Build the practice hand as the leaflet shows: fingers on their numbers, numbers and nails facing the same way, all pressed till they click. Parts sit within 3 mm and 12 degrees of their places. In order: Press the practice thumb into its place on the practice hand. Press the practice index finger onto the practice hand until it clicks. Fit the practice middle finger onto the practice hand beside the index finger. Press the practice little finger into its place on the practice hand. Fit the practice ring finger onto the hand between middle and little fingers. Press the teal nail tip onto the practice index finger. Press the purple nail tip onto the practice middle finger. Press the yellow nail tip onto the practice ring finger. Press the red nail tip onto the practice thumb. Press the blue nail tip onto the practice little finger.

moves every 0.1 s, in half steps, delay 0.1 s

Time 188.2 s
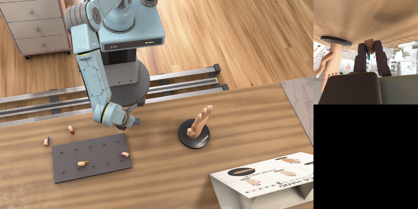C560 R507773385562575525440525576015e455684437

R529522506551514485500
R521524505536508492500
R511520505521504495500
R504516502
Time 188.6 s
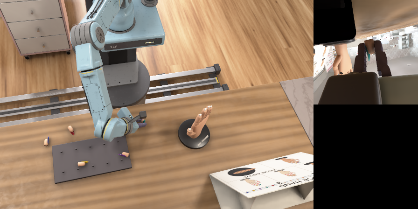C560 R513777386571557542448502585015e458699430

hold
R502504499500500500500
hold
R500500500
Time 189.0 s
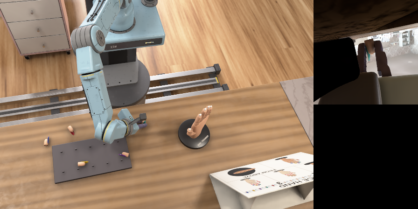C560 R513779387571556542449501586015e458702429

R500500500501500502500
R500502500505500504500
R500506500509500506500
R500508500508500504500
R500510500
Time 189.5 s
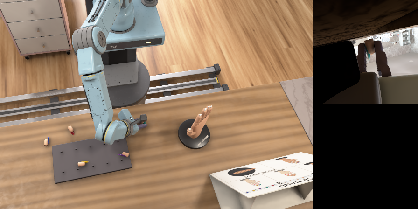C560 R513779387570556544449497586015e460703428

R500510500
R500500500
hold
hold
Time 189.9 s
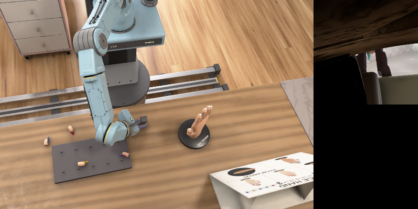C560 R513780386570556545449495586015e460704428

hold
hold
hold
R500500500500500500510
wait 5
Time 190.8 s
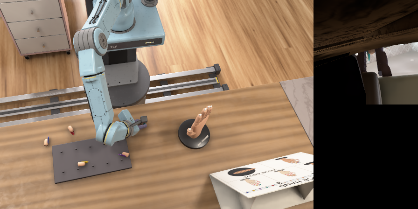C560 R513780387570556545449495586019e460704428

hold
R500500497
R501500494
R500496493
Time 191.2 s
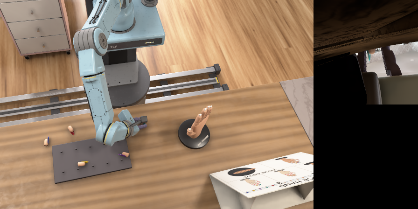C560 R513780386570556545449495586025e460704428

R494492492498500501500
R487486492491500509500
R483478490484498519500
R487472492473496531500
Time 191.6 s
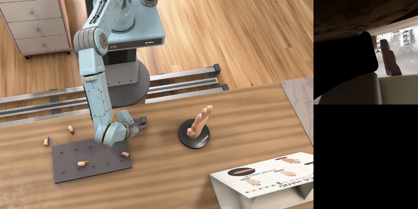C560 R512779385568559543449496586025e461703428

R494472495463496544500
R499472498459494552500
R501472502455492557500
R504478505458492558500
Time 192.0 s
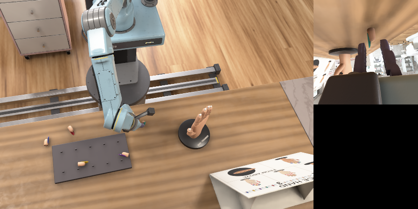C560 R510772383544586527446501584025e470682435

R507482507458492558500
R511494509459492556500
R510504510464492553500
R506508505472494543500
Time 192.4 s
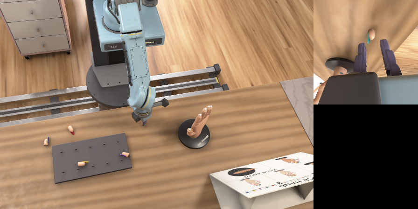C560 R511769385503600499440503580025e493666446

R504510502479496530500
R501508502490498517500
R501504502496500508500
hold
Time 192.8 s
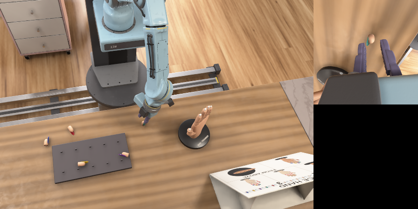C560 R512771386481597483436501577025e510665453

hold
hold
hold
R502506499
R502514499500502500500
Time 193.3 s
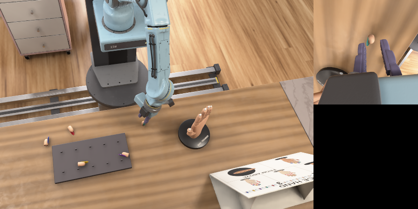C560 R512771386480596482437501577025e511665453

R502526499
R502534499500502500500
R502536499
R501532502
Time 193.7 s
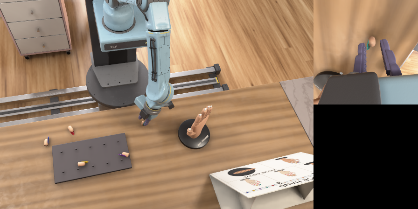C560 R513776385479596482438501578025e512668451

R500520503
R498512501
hold
hold
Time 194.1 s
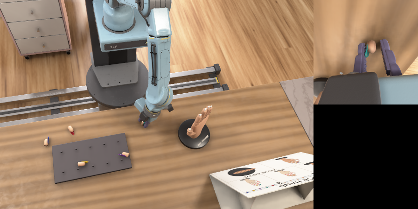C560 R513781386479596483438501578025e513671449

hold
R500500500500500500475
hold
hold
hold
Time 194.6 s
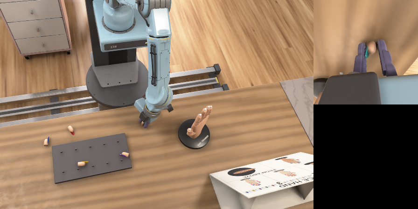C560 R512781386479596483438501578016e513671449

hold
hold
R503496500
R503490500
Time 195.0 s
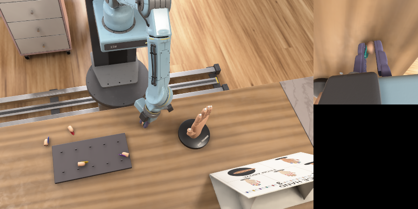C560 R512781386479596483438501578015e513671449

R510472497e490484507
R523450494500498500500e491476514
R536426489500496500500e500472524
R556408485500494500500e507470530
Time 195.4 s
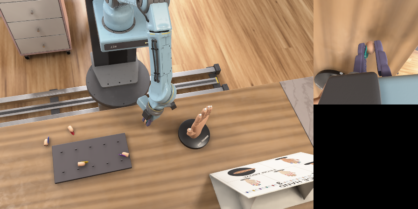C560 R516773385480596482437501578015e512668451

R566396482500494500500
R568394481500494500500
R572394480500494500500
R572396480498494501500
